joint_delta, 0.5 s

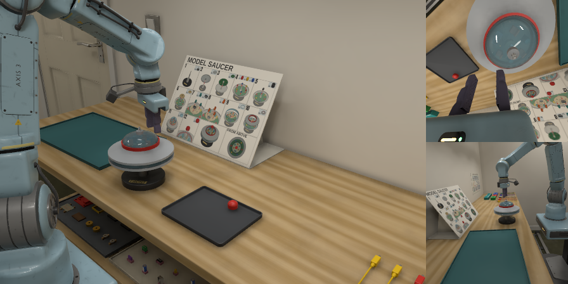R joints -55 17 -49 114 -3 66 -4, 456 102 182, 0 0 -100, 26 97 0, 36. Torso joints 430. Base. Camera -133 -666 552, 67 62 -41, 68 -74 0

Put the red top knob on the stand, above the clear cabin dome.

R689561511519588436296500
